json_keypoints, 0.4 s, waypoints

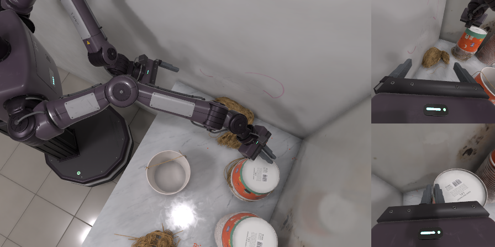R 782 -515 230, 50 -64 -58, -80 -59 -5, 9. L 540 -146 244, 82 -40 -41, -43 -90 3, 110. Camera 439 -617 1262, 9 29 -95, 95 -30 0
{"right": {"points": [721.0, -439.2, 300.2, 793.2, -506.9, 230.8, 769.9, -524.1, 229.3]}, "left": {"points": [441.6, -97.9, 293.1, 511.6, -205.0, 245.7, 567.8, -87.9, 242.1]}}

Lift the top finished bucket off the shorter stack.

{"right": {"points": [721.3, -439.8, 302.1, 789.9, -510.1, 232.5, 773.8, -522.0, 231.5]}, "left": {"points": [441.6, -97.8, 293.1, 511.6, -205.0, 245.7, 567.7, -87.8, 242.0]}}
